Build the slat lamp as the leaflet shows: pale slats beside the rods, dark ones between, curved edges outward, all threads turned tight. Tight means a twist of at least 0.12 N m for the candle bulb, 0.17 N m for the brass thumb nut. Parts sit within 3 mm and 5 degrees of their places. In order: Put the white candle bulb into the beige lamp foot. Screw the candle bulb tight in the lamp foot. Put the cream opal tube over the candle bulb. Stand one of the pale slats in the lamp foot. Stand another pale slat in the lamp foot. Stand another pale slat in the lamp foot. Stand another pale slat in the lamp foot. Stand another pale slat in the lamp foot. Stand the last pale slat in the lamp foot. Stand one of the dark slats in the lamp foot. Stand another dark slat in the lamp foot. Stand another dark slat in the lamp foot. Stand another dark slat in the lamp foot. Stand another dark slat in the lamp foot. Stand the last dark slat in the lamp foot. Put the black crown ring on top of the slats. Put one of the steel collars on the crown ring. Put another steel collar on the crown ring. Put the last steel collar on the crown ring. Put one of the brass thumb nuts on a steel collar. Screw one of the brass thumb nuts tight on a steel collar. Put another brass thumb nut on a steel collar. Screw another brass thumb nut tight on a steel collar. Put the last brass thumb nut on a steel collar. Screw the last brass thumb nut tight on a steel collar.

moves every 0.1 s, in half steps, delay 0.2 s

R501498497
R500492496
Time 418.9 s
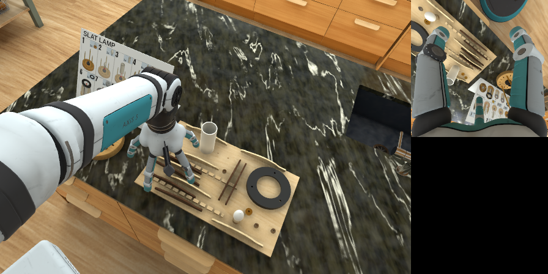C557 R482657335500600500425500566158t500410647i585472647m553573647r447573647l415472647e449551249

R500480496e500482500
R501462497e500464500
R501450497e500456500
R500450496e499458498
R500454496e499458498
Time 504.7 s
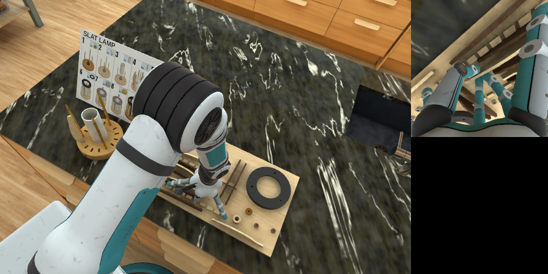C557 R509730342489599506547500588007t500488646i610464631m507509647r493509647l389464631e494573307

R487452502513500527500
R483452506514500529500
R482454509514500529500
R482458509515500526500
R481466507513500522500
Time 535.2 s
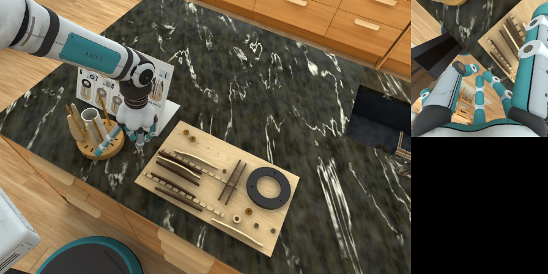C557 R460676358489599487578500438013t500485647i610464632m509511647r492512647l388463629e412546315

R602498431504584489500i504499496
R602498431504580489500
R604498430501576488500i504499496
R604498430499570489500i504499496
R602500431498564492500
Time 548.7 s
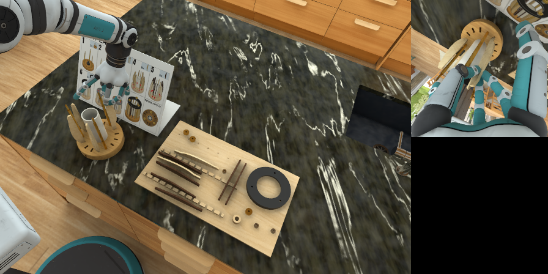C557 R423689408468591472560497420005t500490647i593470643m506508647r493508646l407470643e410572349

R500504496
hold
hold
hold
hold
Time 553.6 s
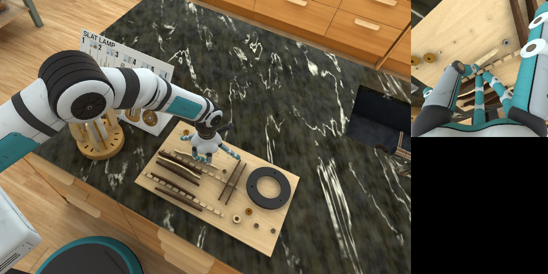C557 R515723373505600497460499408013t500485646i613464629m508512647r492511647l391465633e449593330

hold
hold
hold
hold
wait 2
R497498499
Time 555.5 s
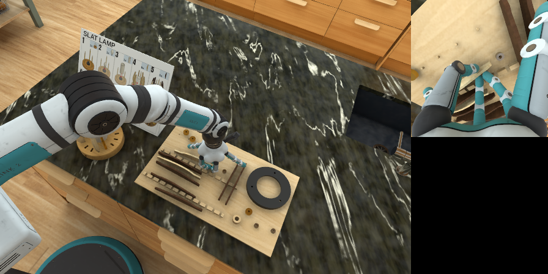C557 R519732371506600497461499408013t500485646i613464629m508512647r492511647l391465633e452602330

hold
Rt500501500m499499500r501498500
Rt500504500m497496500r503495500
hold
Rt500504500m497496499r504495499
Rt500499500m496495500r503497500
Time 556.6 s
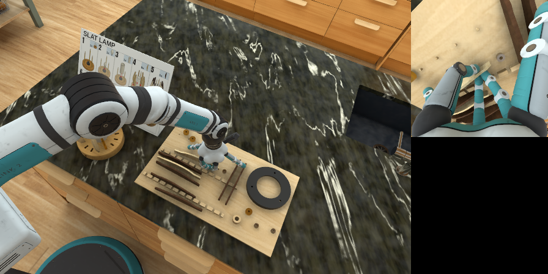C557 R519733371506600497461499408005t500487647i612464630m506507650r493507648l391465633e452603330

R499502498i498500502
R499498498501500502500i499500501r503498499
R497490499502500504500l498499498
R496478497504500507500
R496468497504500509500
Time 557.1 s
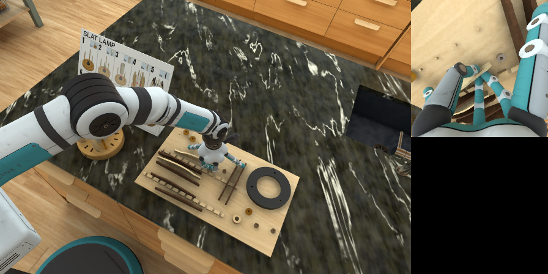C557 R519733371505600497461499408006t500488647i611464631m507508647r494507648l391465633e452603330

R496458500507500514500
R490450503509500518500
R487444504509500522500
R480442505510500524500
R475440508510500524500
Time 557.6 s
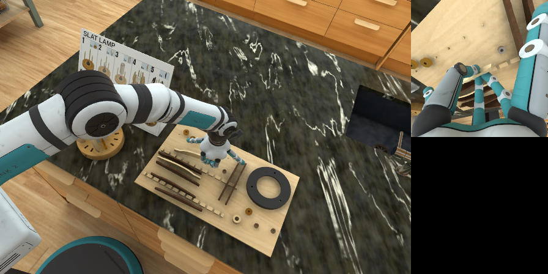C557 R517722372491600504461500408006t500488647i611464631m507508647r494507648l391465633e453598327

R470444511510500524500
R470452511509500522500
R470460508508500521500
R474470506506500517500
R482480505504500512500
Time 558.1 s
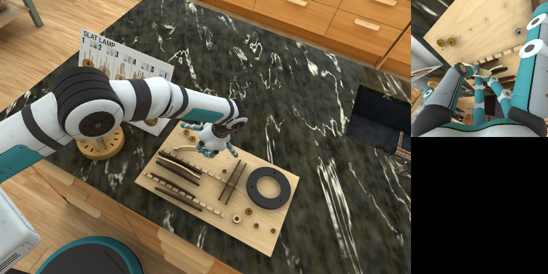C557 R509708375471595512462500408006t500488647i611464631m507508647r494507648l391465633e453594324

R490490503
R496496500501500502500
hold
hold
Rt500505498i499501501m496497498r505495497l499500499
Rt500506497i496501503m496496497r505494496l501501501
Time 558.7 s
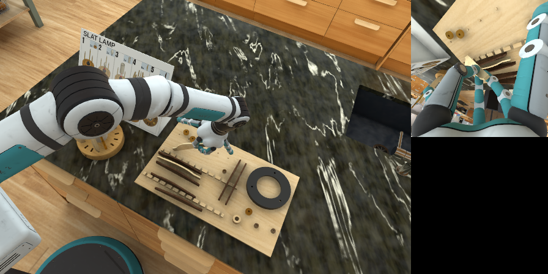C557 R507706376466593514462500408006t500488647i611464631m507508647r494507648l391465633e453593324

Rt500506497i494502505l503501503
Rt500506497i494502505m495495497r505494496l503501503
Ri494502505l503501502
Ri494502505l503501502
R499492498i496501503
R499462498498500496500i499500501
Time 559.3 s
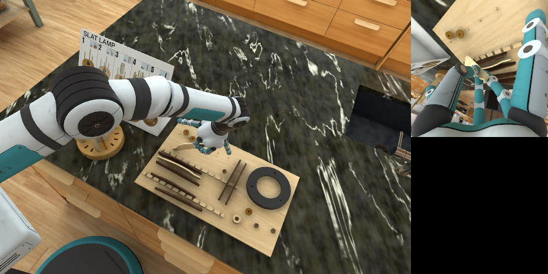C557 R507706376466593514462500408004t500489647i604466637m507507647r494507648l396466637e453593324

R496428500496496491500
R485412501493478477500
R470418502489458465500
R451438505488444459500
R437462505492438457500
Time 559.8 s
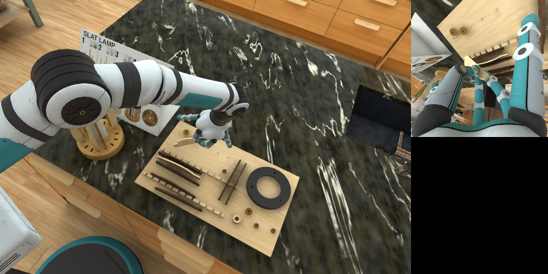C557 R505691376477597507472500404004t500489647i601467639m507507647r494506648l402468641e443576324

R429480502498434456500
R428490500504430455500
R428496498511424459500
R432500498513424464500
R447500497512440476500
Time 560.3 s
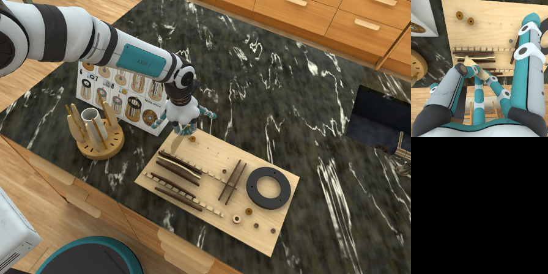C557 R489684378516599503532498405004t500489647i602467639m507507647r494506648l402468641e421554322

R465500497509458487500
R474500497508466494500
R474500497508466494500
R473500496508468494500
R474498497504470496500
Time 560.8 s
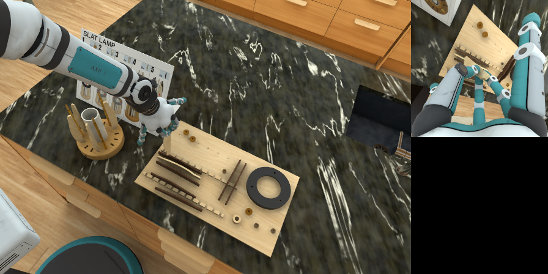C557 R478685378527593523571497430004t500489647i602467639m507507647r494506648l402468641e414548317

R479498497502470499500
R479498499500470500500
R479498497500470500500
R477498498502470499500
R477498498502468499500
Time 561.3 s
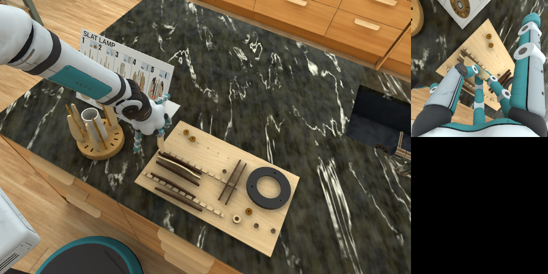C557 R471685379522592533588496453004t500489647i602467639m507507647r494506648l402468641e413546314

R470498499502460499500
R462500499501450502500
R457500499501442502500r506495496
R448500499500430500500
R436500501500418500500
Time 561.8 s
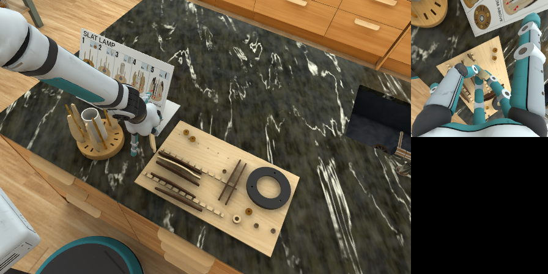C557 R463685379508591540599496488004t500489647i602467639m507507647r494506648l402468641e413546313

R425500502500412500500
R420502505501412502500
R418502510499416503500
R417504517498424501500
R426506522500444500500
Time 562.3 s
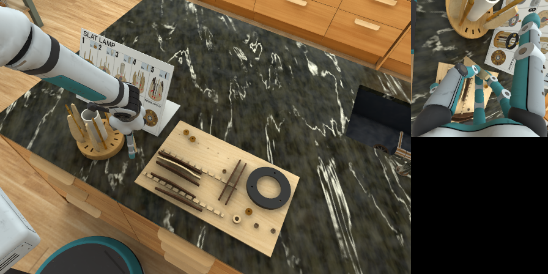C557 R443685381479591535580496560004t500489647i602467639m507507647r494507648l402468641e413547316

R438508524501466502500
R454506523501484502500
R464504518
R480502510
R494500501500500500500
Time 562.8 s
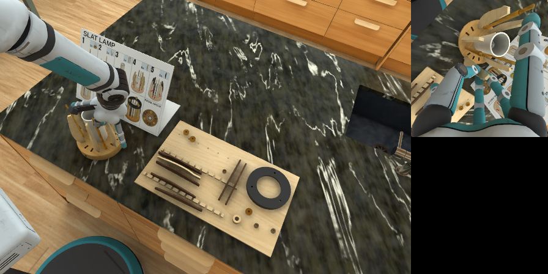C557 R426687387468592524552496585004t500489647i602467639m507507647r494507648l402468641e409549323

hold
hold
hold
hold
hold
hold
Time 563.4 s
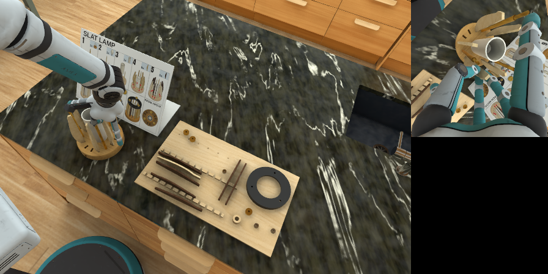C557 R424688388468592524552496585004t500489647i602467639m507507647r494507648l402468641e409549323

hold
hold
hold
R502498495
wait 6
R496498500
R493498504
hold
R499500498
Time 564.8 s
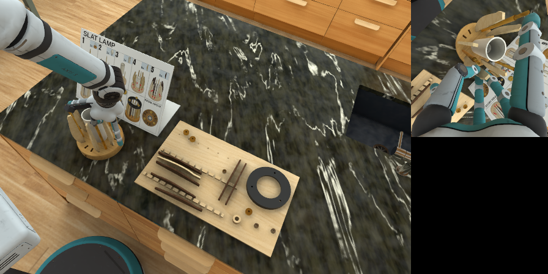C557 R424688388467592524552496585004t500489647i602467639m507507647r494507648l402468641e409549324

R501502497
R501502497
R501504497
R500506496
R500506496
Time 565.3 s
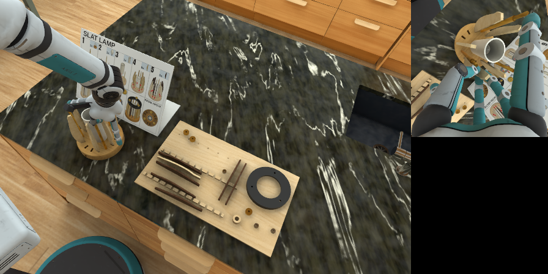C557 R423689389468592524552496585004t500489647i602467639m507507647r494507648l402468641e409549324

R500506496
hold
R501500497
hold
hold
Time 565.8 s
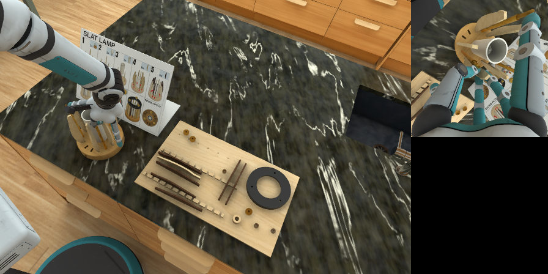C557 R424690389468592524552496585004t500489647i602467639m507507647r494507648l402468641e410550325

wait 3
R500510496503500501500
R501520493
R502522490503502501500
R503516492503502501500
R501508493
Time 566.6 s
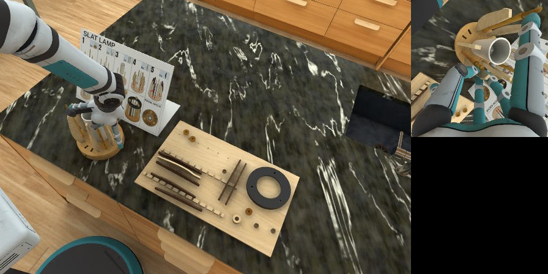C557 R424694388467591525553495585004t500489647i602467639m507507647r494507648l402468641e412552326

R500502496t500505497m497497497r504496497l497499498
Rt500502499m499499499r501499499l499500499
Rt500499500m500501500r500501500l499500500
hold
Rt500499500m500501500r500501500
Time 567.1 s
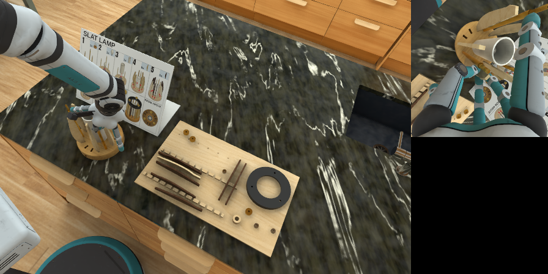C557 R424695388467591526553495585006t500488647i602467639m507508647r493507648l401468641e412553327

Rt500499500m501501500r499501500
Rt500497500i501500499m502502500r498502500
hold
Rt500499499i505498496m501502499r499503499l494498496
Rt500501500i508498494m500501500l490497493
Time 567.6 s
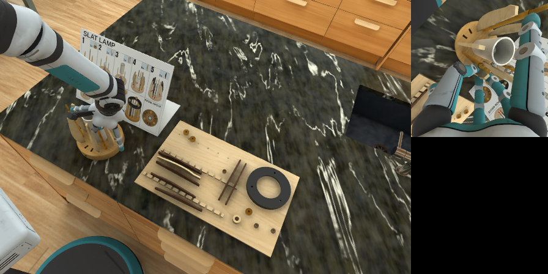C557 R424695388467591526553495585010t500485647i601467639m508509647r492509648l401468641e412552327

Rt500502500i508497493m499501500r500501499l491497493
Ri506498494m499500500l494498495
Ri504499496l494498494
Ri503499498r501500500l496498496
Rl496498496
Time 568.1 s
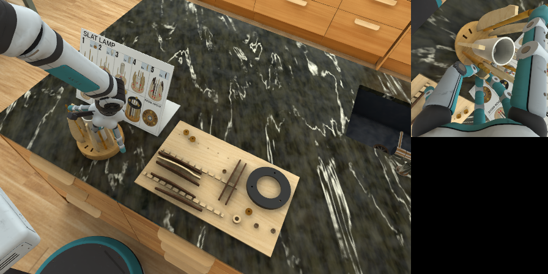C557 R424695388467591526553495585012t500486647i608465633m508511647r492511647l392465634e412552327

Ri504499496l498499498
Rl496499496
hold
hold
Rl498499498
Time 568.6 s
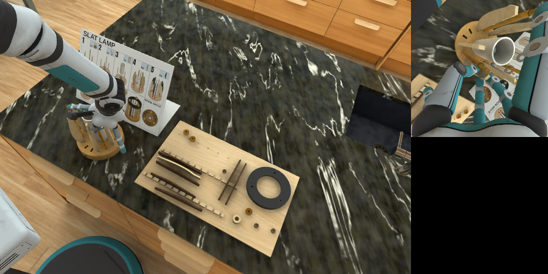C557 R424695388467591526553495585011t500486647i612464630m508511647r492511647l391465632e412552327

R501496497
R513474489t500499500m500501500r499501500
R530446480503500501500l496499496
R563456473505500502500
R594488473505500502500
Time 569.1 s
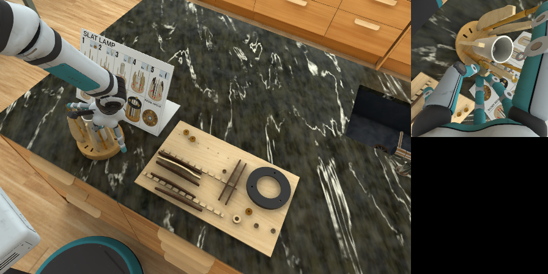C557 R426692387467591526553495585012t500486647i612464629m508511647r492511647l391464633e412551326

R613520479506502504500
R616538482508502503500
R614544481510502502500
R611544480510502502500
R609544481511502504500
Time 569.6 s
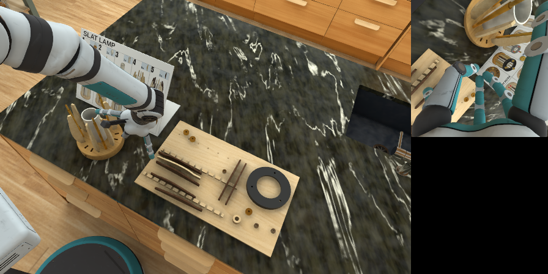C557 R455695381465587533554490583013t500486647i612464629m508512647r492512647l390465632e429559321

R610544483511502504500
R610542483510502502500
R608542484509502500500
R593538485506502499500
R574530487504502500500
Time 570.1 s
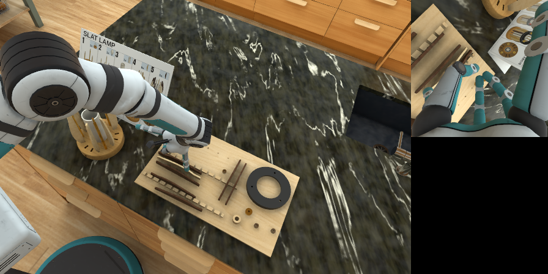C557 R485706377463583541555484582013t500486647i612464629m508512647r492512647l390465632e448579319

R544516494
R516504496
hold
hold
hold
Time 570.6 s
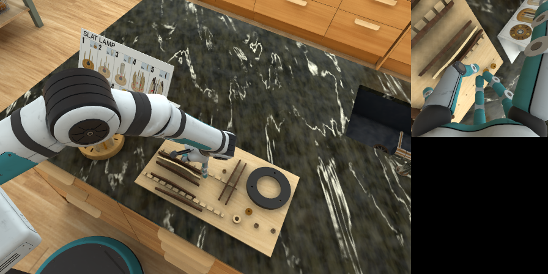C557 R496711375463582543556483581013t500486647i612464629m508512647r492512647l390465632e454587317

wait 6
R497498499
R496498502
hold
hold
hold
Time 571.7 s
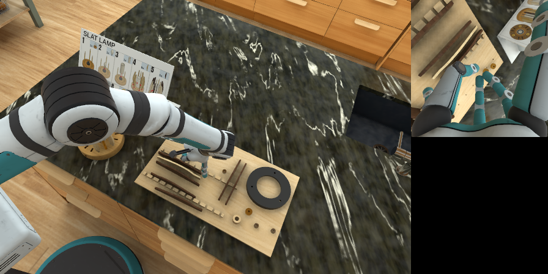C557 R496711376463582543556483581013t500486647i612464629m508512647r492512647l390465632e454587317

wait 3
R497508495502498499500
R497518490
R498524492
R498526496
R496524497
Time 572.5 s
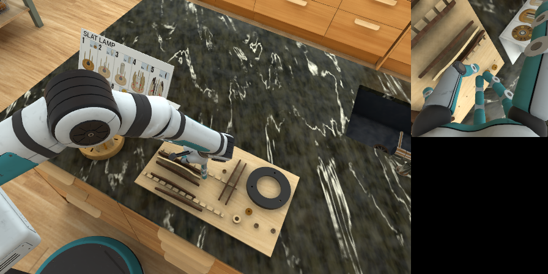C557 R496714375463582544555482581013t500486647i612464629m508512647r492512647l390465632e455589317

R497518499
R496510500
R494506501
R490500503
R487498504
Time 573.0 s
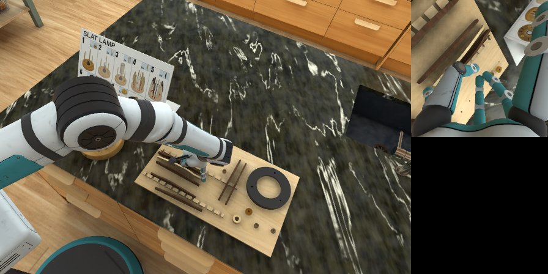C557 R495719375463582544555482581013t500486647i612464629m508512647r492512647l390465632e456593318

R484498508
R478498509500498500500
R474498511
R474498511
R472498512
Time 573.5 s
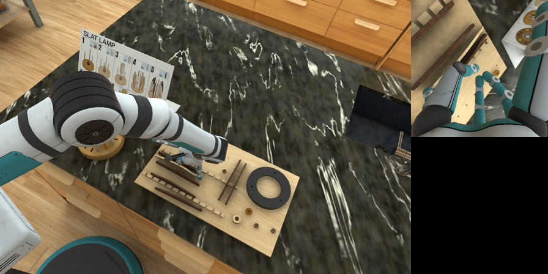C557 R490719377462582543555482582013t500486647i612464629m508512647r492512647l390465632e454591320

R472496512
R472498512
R474498511
R476498510
R479498508
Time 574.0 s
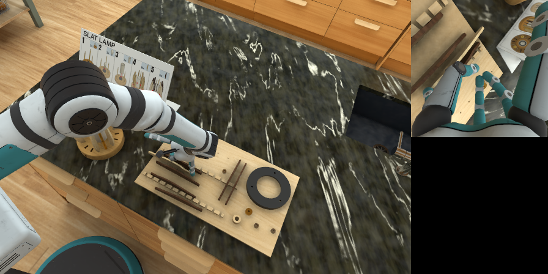C557 R484719380463582543555482582013t500486647i612464629m508512647r492512647l390465632e452588322

R485498505
R490498503
R494498501
R497498499
R503496496
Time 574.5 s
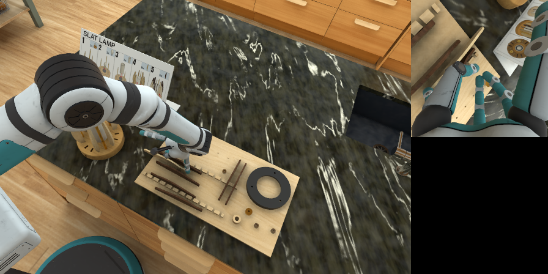C557 R480719382463582543555482582013t500486647i612464629m508512647r492512647l390465632e450587324

R508490494
R506478495
R503468496
R501476497
hold
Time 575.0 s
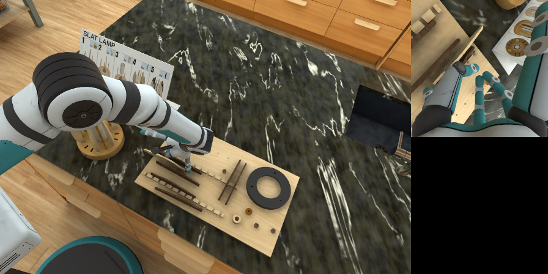C557 R481716382462582543555482582013t500486647i612464629m508512647r492512647l390465632e450586323

R499498498
hold
R495496498
R481490498493500495500
R466488499485500488500
R455500500474500479500
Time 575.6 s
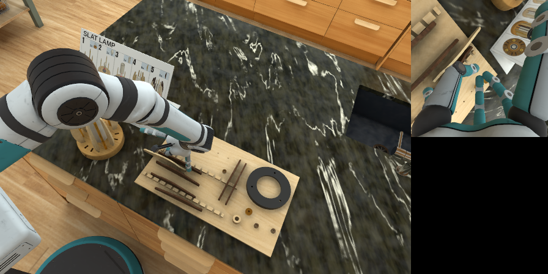C557 R480714382463583542555483582013t500486647i612464629m508512647r491512647l390465632e448582323

R449520501468500476500
R450530503466500472500
R452530502466500472500
R453528501470502477500
R459526498478500482500
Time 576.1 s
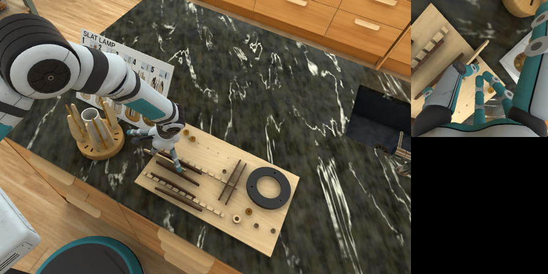C557 R468719382483597516552495585013t500486647i613464629m508512647r491512647l390465632e435574333

R477516498488500490500
R492504497
hold
hold
hold
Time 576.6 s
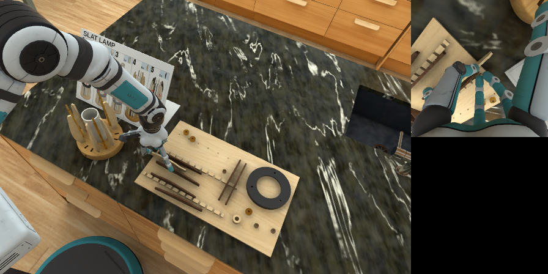C557 R463723382492599506552499585013t500486647i613464629m508512647r491512647l390465632e431575337

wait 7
R500498496
hold
R501498497
hold
hold
hold
hold
